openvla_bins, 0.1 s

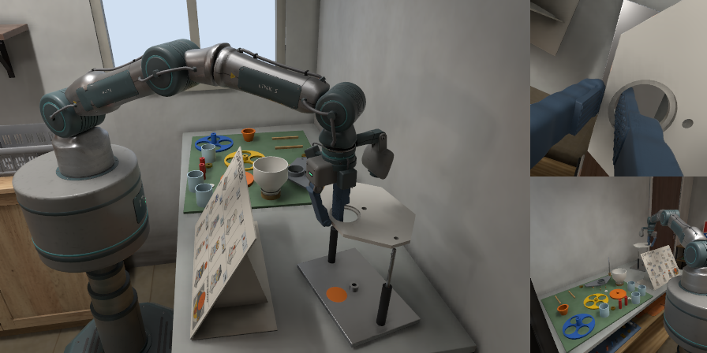R 148 88 837, 5 86 51, 93 -22 29, 16. Base. Camera 733, -1 -87 -49

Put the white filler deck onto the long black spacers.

128 130 129 128 128 128 0 128 128 128
